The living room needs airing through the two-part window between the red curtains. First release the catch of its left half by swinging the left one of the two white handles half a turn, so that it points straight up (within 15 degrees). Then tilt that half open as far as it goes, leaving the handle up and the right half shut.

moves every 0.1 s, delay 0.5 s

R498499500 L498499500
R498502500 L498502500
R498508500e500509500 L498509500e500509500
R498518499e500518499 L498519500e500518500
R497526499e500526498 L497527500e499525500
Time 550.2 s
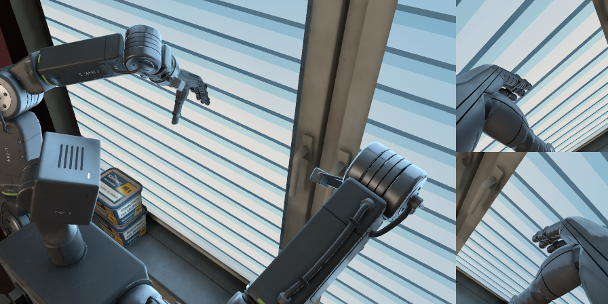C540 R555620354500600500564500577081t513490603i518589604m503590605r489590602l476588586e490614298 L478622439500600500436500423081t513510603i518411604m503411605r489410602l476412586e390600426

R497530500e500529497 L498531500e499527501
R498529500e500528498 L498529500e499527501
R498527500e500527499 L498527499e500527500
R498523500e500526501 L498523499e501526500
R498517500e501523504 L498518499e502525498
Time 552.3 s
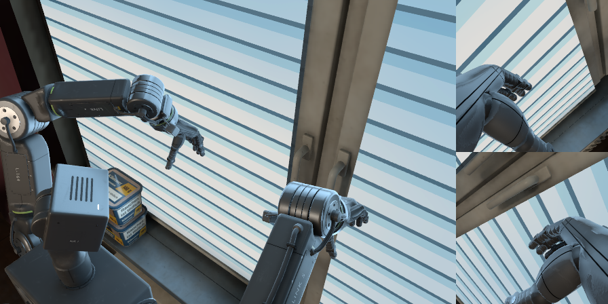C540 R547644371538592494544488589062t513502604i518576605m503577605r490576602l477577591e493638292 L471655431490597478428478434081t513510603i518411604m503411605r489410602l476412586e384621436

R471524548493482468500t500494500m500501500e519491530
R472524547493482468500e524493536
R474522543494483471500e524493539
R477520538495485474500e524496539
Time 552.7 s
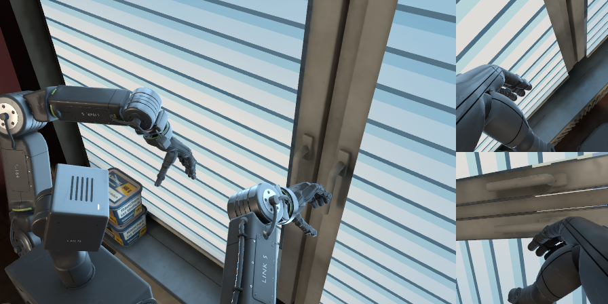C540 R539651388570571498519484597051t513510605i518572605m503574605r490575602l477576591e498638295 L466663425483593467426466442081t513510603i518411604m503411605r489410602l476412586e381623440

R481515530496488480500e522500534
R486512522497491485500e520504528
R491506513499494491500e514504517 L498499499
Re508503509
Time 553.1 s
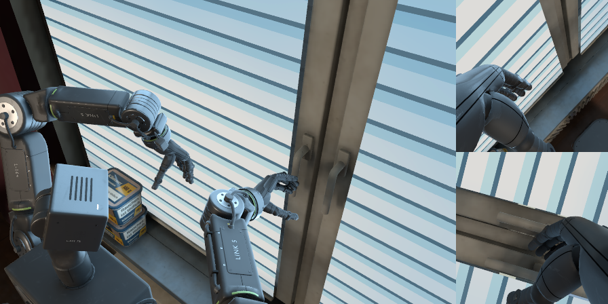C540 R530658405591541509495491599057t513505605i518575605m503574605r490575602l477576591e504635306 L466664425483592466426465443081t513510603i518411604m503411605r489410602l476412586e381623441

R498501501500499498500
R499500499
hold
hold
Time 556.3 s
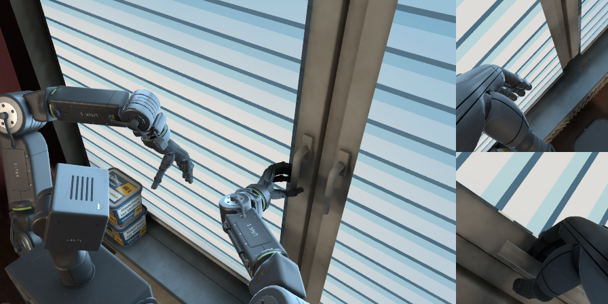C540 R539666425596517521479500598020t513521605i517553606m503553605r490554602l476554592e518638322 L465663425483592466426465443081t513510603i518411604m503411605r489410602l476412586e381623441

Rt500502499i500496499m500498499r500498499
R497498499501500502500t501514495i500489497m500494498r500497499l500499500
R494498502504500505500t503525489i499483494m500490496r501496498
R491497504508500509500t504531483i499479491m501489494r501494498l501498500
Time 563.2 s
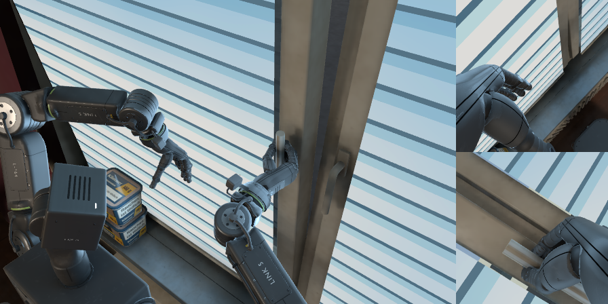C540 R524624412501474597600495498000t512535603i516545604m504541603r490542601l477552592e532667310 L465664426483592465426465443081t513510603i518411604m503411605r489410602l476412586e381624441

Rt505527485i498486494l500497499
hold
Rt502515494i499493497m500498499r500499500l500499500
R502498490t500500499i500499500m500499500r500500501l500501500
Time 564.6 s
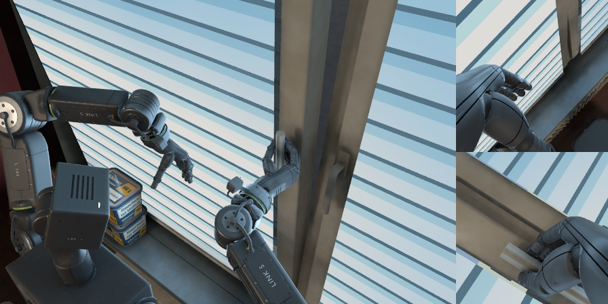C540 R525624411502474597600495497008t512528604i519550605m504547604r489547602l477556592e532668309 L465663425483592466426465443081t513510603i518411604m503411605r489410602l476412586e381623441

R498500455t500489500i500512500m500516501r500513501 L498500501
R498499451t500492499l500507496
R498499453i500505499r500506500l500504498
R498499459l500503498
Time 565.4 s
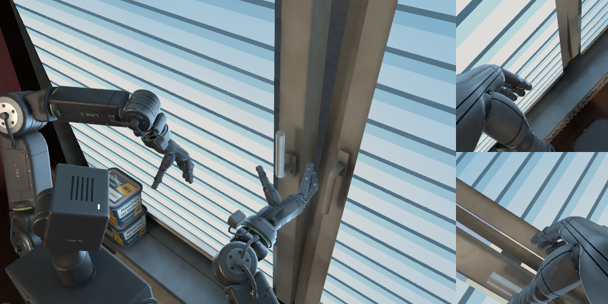C540 R525624387501474597600495497081t513491604i518587605m504589606r489587602l477585587e526685293 L465663425483592466426465443081t513510603i518411604m503411605r489410602l476412586e381624441

hold
R498499499
hold
hold
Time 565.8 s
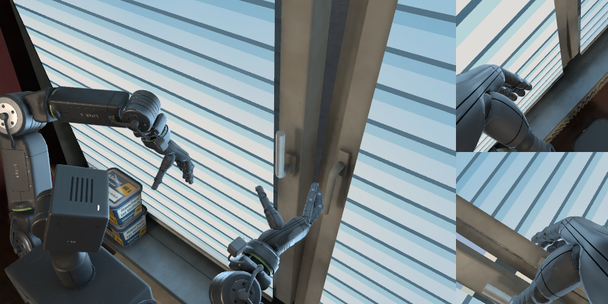C540 R525624378501474597600495497081t513489603i518587605m504590605r490590602l477585587e525690290 L466663425482592466426465443081t513510603i518411604m503411605r489410602l476412586e381624441

R497499499
hold
hold
hold
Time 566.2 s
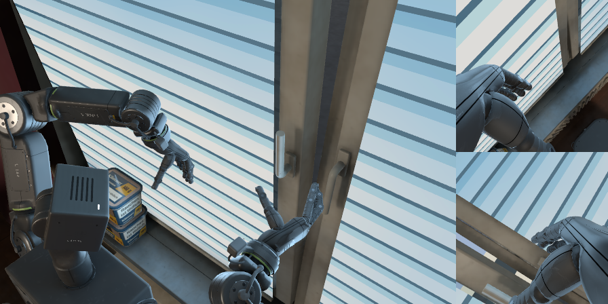C540 R525624378501474597600495497081t513489603i518587605m504590605r490590602l477585587e525690290 L465664425482592466426465443081t513510603i518411604m503411605r489410602l476412586e381624441

hold
hold
hold
hold
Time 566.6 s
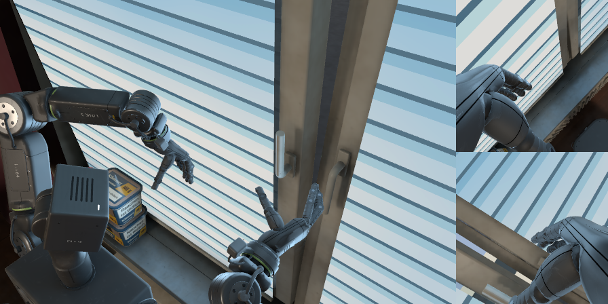C540 R525624378501474597600495497081t513489603i518587605m504590605r490590602l477585587e525690290 L466663425482592466426465443081t513510603i518411604m503411605r489410602l476412586e381624441

hold
hold
hold
hold
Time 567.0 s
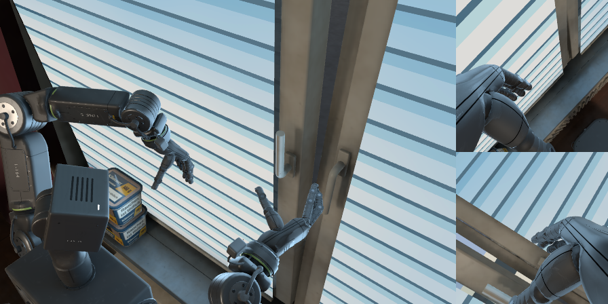C540 R525624378501474597600495497081t513489603i518587605m504590605r490590602l477585587e525690290 L465663425482592466426465443081t513510603i518411604m503411605r489410602l476412586e381624441

done
